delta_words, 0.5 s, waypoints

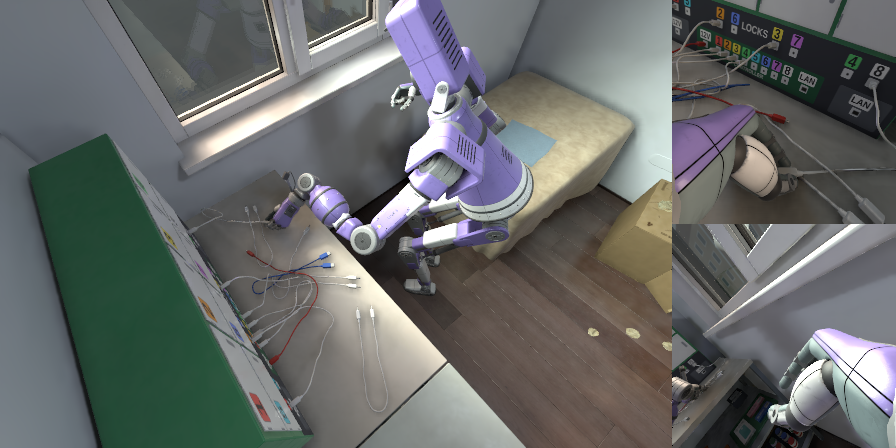R 195 879 1139, -48 36 -80, -86 0 51, 13, tips 15 27 124, 15 66 125, 6 44 74, -10 41 66. L -331 983 656, -75 65 12, 16 0 99, 1, tips 16 -35 124, 16 -58 125, 7 -44 67, -10 -41 60. Base. Camera 1006, -6 84 54, 100 7 0

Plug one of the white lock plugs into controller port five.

R right 0 close 1t500500499i500500500m500499500r500500500 L left 10 up 3 near 27 cw 20 close 1t500494499i501505498m500500500r500499499 B500500500
